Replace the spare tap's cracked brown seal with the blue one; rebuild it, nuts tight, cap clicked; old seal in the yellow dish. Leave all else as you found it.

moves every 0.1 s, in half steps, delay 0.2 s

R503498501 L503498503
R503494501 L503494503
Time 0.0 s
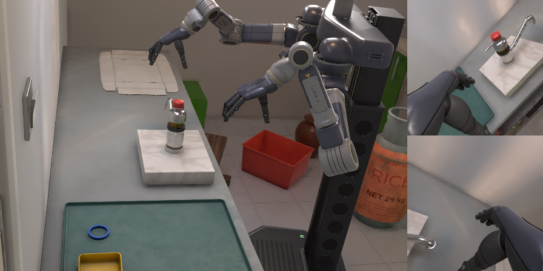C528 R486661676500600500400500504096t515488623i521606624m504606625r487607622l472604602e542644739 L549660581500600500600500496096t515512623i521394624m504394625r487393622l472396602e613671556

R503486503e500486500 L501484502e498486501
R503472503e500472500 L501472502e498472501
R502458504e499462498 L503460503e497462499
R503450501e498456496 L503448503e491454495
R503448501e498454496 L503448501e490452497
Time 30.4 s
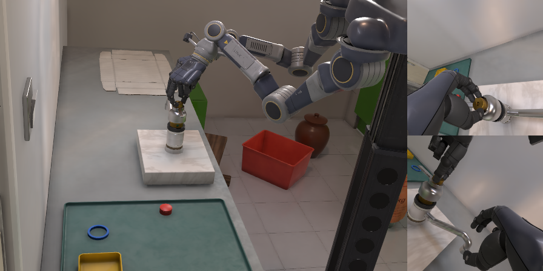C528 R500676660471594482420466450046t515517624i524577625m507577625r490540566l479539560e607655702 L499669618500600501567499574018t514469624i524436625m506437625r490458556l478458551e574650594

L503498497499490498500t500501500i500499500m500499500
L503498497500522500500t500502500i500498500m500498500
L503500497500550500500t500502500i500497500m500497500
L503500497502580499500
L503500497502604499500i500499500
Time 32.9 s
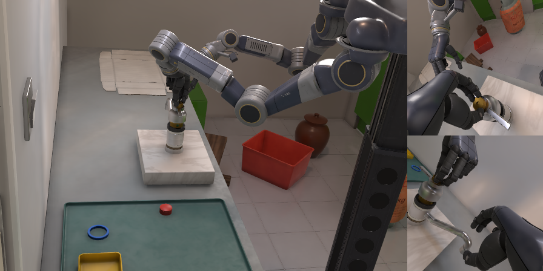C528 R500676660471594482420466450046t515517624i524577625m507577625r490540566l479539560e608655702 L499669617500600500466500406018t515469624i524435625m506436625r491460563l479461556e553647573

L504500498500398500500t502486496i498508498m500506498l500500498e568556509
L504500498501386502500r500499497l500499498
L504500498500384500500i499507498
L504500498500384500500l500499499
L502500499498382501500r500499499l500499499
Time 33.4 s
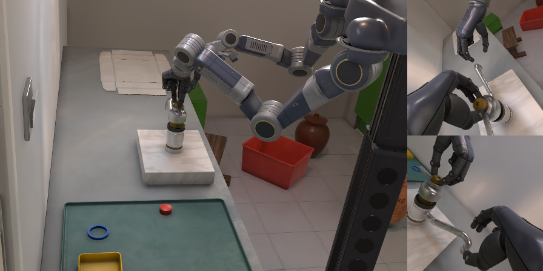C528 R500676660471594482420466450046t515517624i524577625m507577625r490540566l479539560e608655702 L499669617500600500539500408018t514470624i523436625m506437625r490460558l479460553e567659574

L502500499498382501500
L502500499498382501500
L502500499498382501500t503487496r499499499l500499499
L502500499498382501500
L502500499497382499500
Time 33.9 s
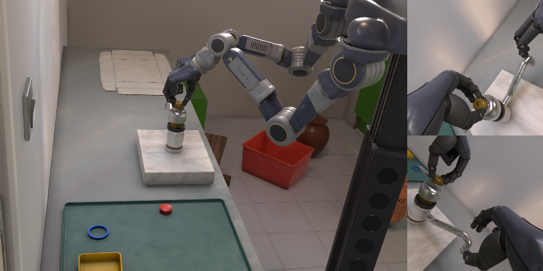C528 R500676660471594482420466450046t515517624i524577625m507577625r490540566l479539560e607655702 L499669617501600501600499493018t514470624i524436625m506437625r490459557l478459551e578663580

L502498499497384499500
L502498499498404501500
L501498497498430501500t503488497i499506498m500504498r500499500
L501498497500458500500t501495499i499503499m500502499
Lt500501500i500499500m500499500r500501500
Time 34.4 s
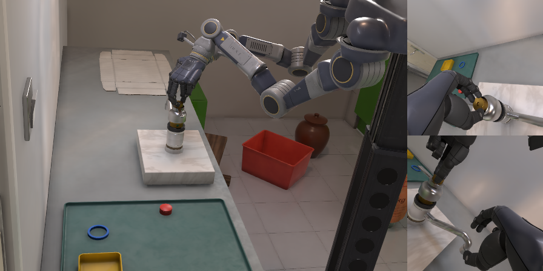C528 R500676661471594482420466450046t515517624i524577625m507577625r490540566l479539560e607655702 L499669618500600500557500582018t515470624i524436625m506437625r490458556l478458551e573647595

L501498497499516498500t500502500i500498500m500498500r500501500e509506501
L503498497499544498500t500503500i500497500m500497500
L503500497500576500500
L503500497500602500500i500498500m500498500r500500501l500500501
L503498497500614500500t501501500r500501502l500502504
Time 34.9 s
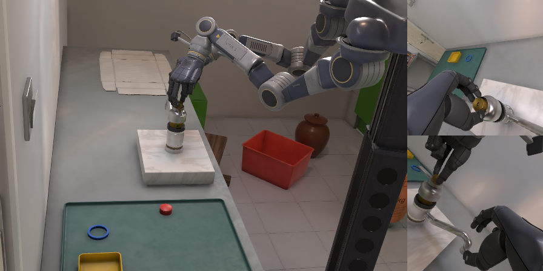C528 R500676660471594482420466450046t515517624i524577625m507577625r490540566l479539560e607655702 L499669618500600500554500584024t514473624i524434625m506435625r490458556l478458551e573646596

L503498497500616500500m500499500r500501506l501503504
L503500497502616499500l501501503
L503500497502616499500m501499500l501502503
L501498497500618500500r500500502l501502503
L500498496500618500500r500500502l501501503
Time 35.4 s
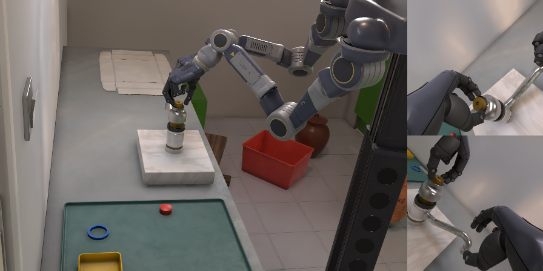C528 R500676660471594482420466450046t515517624i524577625m507577625r490540566l479539560e607655702 L499669618501600500600499497027t515474624i524432625m506432625r490460561l478460555e579662582

L500498496502618499500r500500502
L501498497504618498500r500500502
L501498497502618499500r500500502l500499501e427452495
L500498496502616499500t500498500i500502500m500502500l500499501
L501496497502596499500t500496500i500505500m500504500
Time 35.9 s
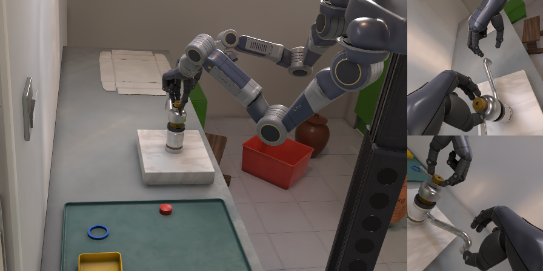C528 R500676660471594482420466450046t515517624i524577625m507577625r490540566l479539560e607655702 L499669618500600499532499405028t515475624i524432625m507432625r490460565l479462558e564657574

L500496496502572499500t500496500m500504500
L503498497500542500500t500496500i500504500m500504500
L503498497500514500500t500497499i499501499m500501499
L503498497500482500500t500492498i499504499m500503499r500500498l500500498
L503500497500454500500t501490497i499505498r500500497
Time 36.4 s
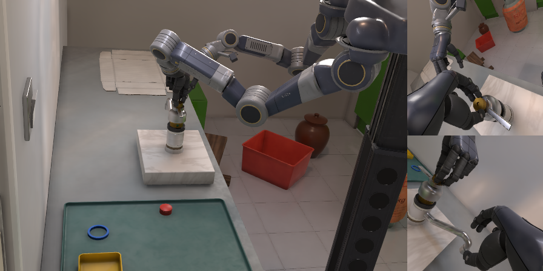C528 R500676660471594482420466450046t515517624i524577625m507577625r490540566l479539560e608655702 L499669618500600500466500406021t515472625i524436626m507436625r490460566l479461559e553647573

L504500498500424500500t501491498m499504499r500500497l501500497
L502500499500400500500t501491498i499505499m499506498r500500497e568556509
L502500499500386500500t502490498r500500497l501499498
L504500498500382500500t502488497i499506499m500506498r500500497l500500498
L501500497500384500500t502487496i499506498r500500497l500500498
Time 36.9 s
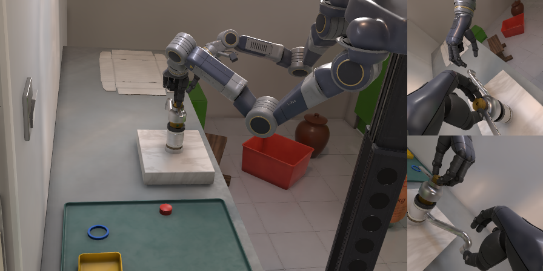C528 R500676660471594482420466450046t515517624i524577625m507577625r490540566l479539560e608655702 L499669617500600500518500402019t515470624i524437625m506436625r490460562l479461556e563657574

L501500497500384500500m500507497l500500498
L501500497498382501500r500499497l500499498
L501500497498382501500l500499498e523484545
L501500497500382500500
L501498497500382500500r499499499l500499499
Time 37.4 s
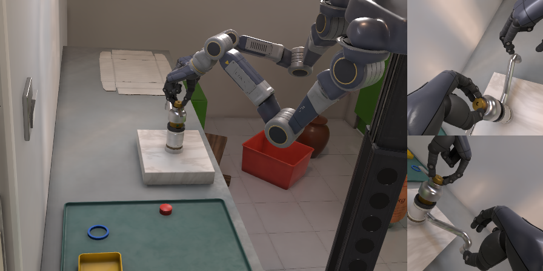C528 R500676660471594482420466450046t515517624i524577625m507577625r490540566l479539560e607655702 L499669618500600500596500471018t515470624i524437625m506436625r490459558l479460553e578663578

L501498497498382501500
L503498497498384501500
L502498495498402501500r500498499
L502498495500428500500t501490498m500506498r500499499
L502498495500460500500t500496499i500502499m500502499
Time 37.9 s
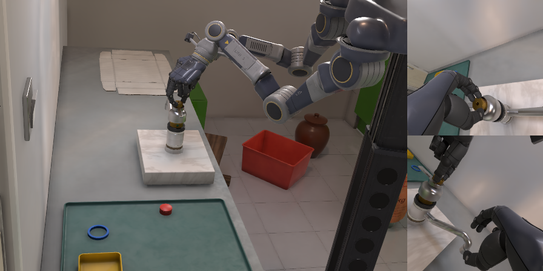C528 R500676660471594482420466450046t515517624i524577625m507577625r490540566l479539560e607655702 L499669618500600500570500572019t515470624i524437625m506435625r490458556l478459551e575650594

L503498497500486500500t499500500i500499500m500499500r500501500
L503498497500516500500t500501500i500498500m500498500
L503498497500544500500t500502500i500497500m500497500
L503500497502574499500m500498500
L503500497502602499500
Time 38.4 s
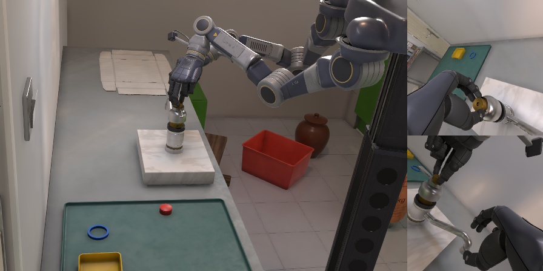C528 R500676660471594482420466450046t515517624i524577625m507577625r490540566l479539560e607655702 L499669618500600499550500587023t515472624i524435625m507434625r490458556l478458551e573646596

L503500497503614501500r500500501l500500501
L503498497501616502500i500499500r500501502l500501502
L503498497500618500500t500501500l501502504
L501498497500618500500r500501506l500500503
L500498496500616500500l500500503
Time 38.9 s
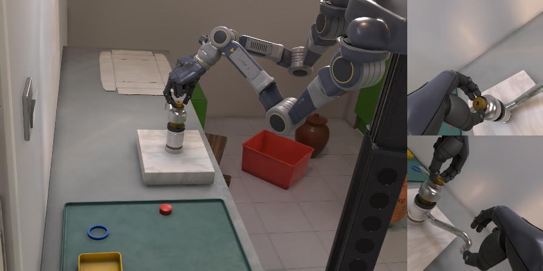C528 R500676660471594482420466450046t515517624i524577625m507577625r490540566l479539560e607655702 L499669618501600500600499508025t515473624i524433625m507432625r490459558l478459553e579662582

L500500496502616499500t500501500
L501500497502618499500r500500502l500500502e449480486
L501498497502618499500r500500502
L501496497502618499500r500500502l501500502
L500498496502616499500t500499500i500501500m500502500r500500502l501501503
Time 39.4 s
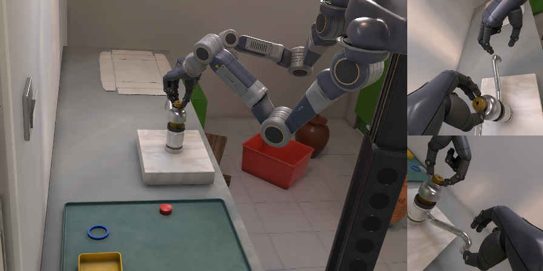C528 R500676660471594482420466450046t515517624i524577625m507577625r490540566l479539560e607655702 L499669617500600499561499421027t515474624i524432625m507432625r490460563l478460557e572662576

L500498496502598499500t500496500i500504500m500504500
L500496496502572499500m500504500
L503498497502542499500t500497500i500504500m500505500
Lt500500501i499500500m500501500
Lt500494499i499502500m500502499r500500499l500500499
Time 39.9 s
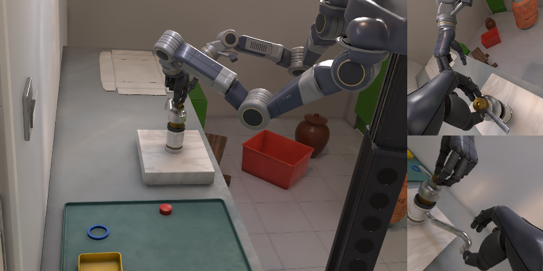C528 R500676660471594482420466450046t515517624i524577625m507577625r490540566l479539560e608655702 L498669618500600500472500404022t515472624i524435625m507435625r490460566l479461560e554648573

Lt501488497i499504499m500505498r500500497l500500497
L503498497500498500500t501488496m499506497l501500497
L501498497500480500500t501492498i500503499m499505498r500500497
L502498499498456501500t501491498i499505499m500507498r500500497l501499498e529528508
L504498498498424501500l501500498
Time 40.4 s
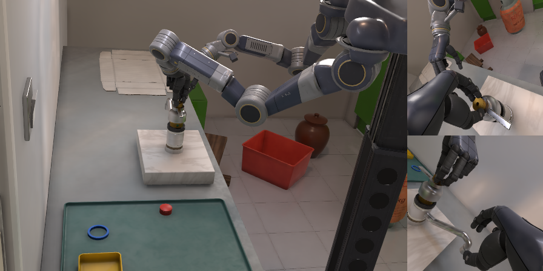C528 R500676660471594482420466450046t515517624i524577625m507577625r490540566l479539560e608655702 L499669617500600500468500405019t515470624i524436625m506435625r490460563l479460557e554648573

L504498498500398500500r500500497l500500498
L503500497500386500500t501489497l500500498
L503500497500384500500t502488496m499507497r500499497l500500498e572542512
L503500497500384500500t502486496i499506498m499508497l500499498
L504500498500384500500r500499498l500499498
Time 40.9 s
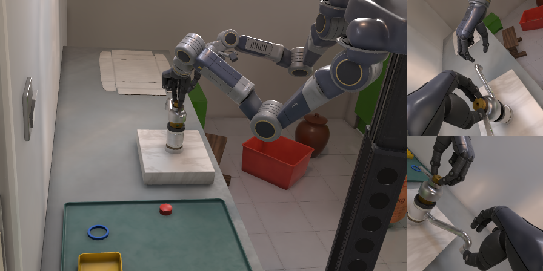C528 R500676660471594482420466450046t515517624i524577625m507577625r490540566l479539560e607655702 L499669618500600500539500408019t515470624i523437625m507436626r490460560l479460554e567659575

L502500499498382501500i499507498m500509497
L502500499497382499500r499499499l500499499
L502500499497382499500l500499499
L501500497498382501500
L503498497498382501500r500499499
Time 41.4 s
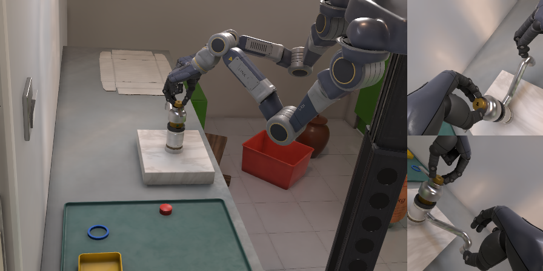C528 R500676660471594482420466450046t515517624i524577625m507577625r490540566l479539560e607655702 L499669618500600500600500492018t515470624i524437625m506436625r490459557l478459552e579662581

L503498497500384500500
L503498497500404500500
L503498497498430501500t500488497i499505498m500507497
L503498497500458500500t500495499i500502499m500503499
Lt500501500i500499500m500499500
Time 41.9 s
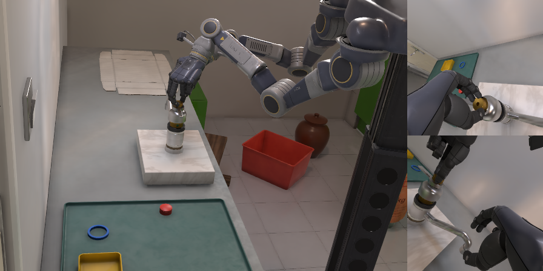C528 R500676661471594482420466450046t515517624i524577625m507577625r490540566l479539560e607655702 L499669618500600500557500582018t515470624i524437625m506436626r490457556l478458551e573647596

L503498497500516500500t500502500i500498500m500498500
L503498497500544500500t500503500i500497500m500497500
L503500497502576499500i500497500m500497500e535560470
L501500497502602499500
L503500497501614502500r500501502l500501501
